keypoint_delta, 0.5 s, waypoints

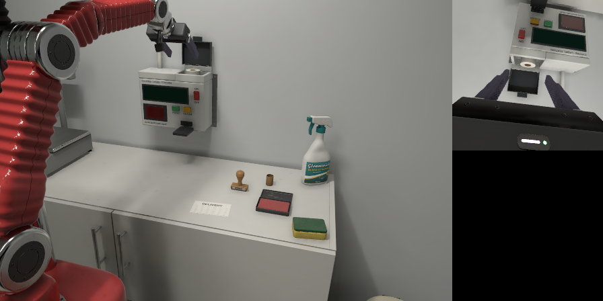R -155 153 1277, 22 56 80, -96 -1 27, 92. Camera 615, 1 38 92, 100 -2 0

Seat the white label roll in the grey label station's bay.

R494487478500502499500502499
